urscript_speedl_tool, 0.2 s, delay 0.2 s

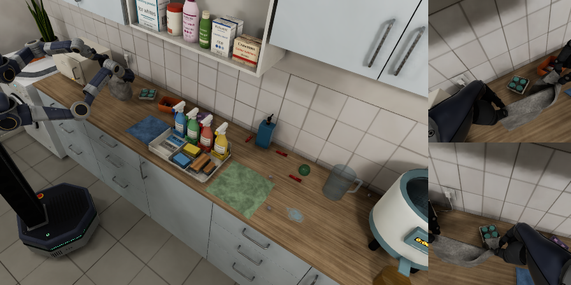R -500 951 1496, -28 91 29, 70 -1 72, 0, tips 16 48 124, 15 65 125, 7 45 63, -10 42 56, -22 41 51. L -634 950 1595, 23 96 -15, -57 1 -82, 0, tips 18 -38 126, 18 -54 127, 7 -45 63, -11 -43 55, -22 -42 51. Base. Camera 1197, 5 70 72, 100 -7 0

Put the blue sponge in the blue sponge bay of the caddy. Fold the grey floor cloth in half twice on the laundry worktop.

speedl(in_tool([-0.020, 0.051, 0.060, -0.39, 0.22, 0.77]), a=5) # right
rq_move(255) # right
set_thumb([0.000, 0.000, 0.000]) # right
set_index([0.000, 0.000, 0.000]) # right
set_middle([0.000, 0.000, 0.000]) # right
set_ring([0.000, 0.000, 0.000]) # right
set_little([0.000, 0.000, 0.000]) # right
speedl(in_tool([-0.018, -0.045, 0.072, 0.00, 0.00, 0.00]), a=5) # left
rq_move(254) # left
set_thumb([0.000, 0.000, 0.000]) # left
set_index([0.000, 0.000, 0.000]) # left
set_middle([0.000, 0.000, 0.000]) # left
set_ring([0.000, 0.000, 0.000]) # left
set_little([0.000, 0.000, 0.000]) # left
set_base([0.000, 0.000, 0.00])
